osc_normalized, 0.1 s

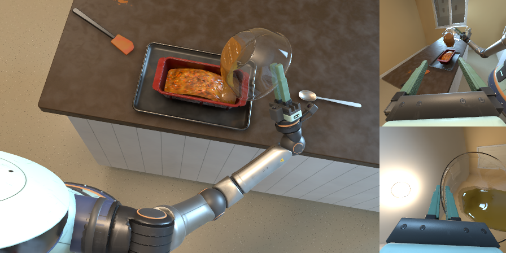R 502 -471 1194, 58 43 69, 49 49 -72, 10. L 348 201 1234, 44 -88 -16, -90 -44 -3, 80. Camera -8 -280 1995, 37 0 -93, 16 -99 6

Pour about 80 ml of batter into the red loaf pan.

[0.001, -0.047, -0.032, 0.075, 0.002, -0.005, 1.00, 0.000, 0.000, 0.000, 0.000, 0.000, 0.000, -1.00]
